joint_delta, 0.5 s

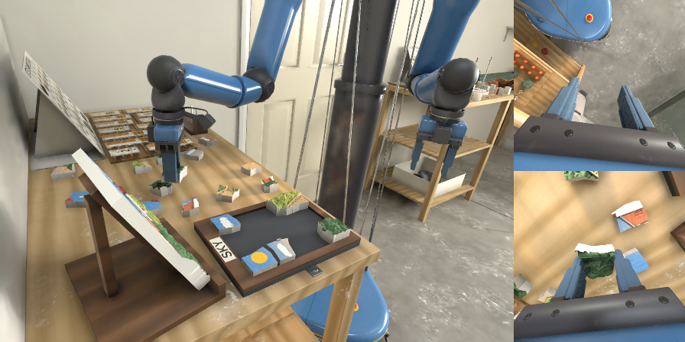R joints 13 16 92 0 -108 49, 519 -321 72, 0 -1 -100, 88 47 0, 43. L joints 8 -34 143 0 -109 -9, 219 236 91, 0 0 -100, 0 100 0, 60. Torso joints 766. Base. Camera 1062 122 416, -83 -35 -44, -41 91 5

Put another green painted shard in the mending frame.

R319501495502501539490 L502500500501500499500 B500500500
